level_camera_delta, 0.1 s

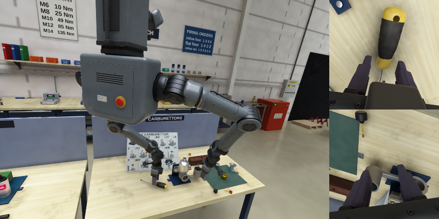R 339 694 887, -2 94 34, -70 23 -68, 47. L 3 806 918, 1 100 0, -29 1 -96, 46. Base. Camera 841, 2 27 96, 100 -9 0

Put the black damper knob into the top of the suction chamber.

R549533500504514500500 L499493501500500500500 B500500500
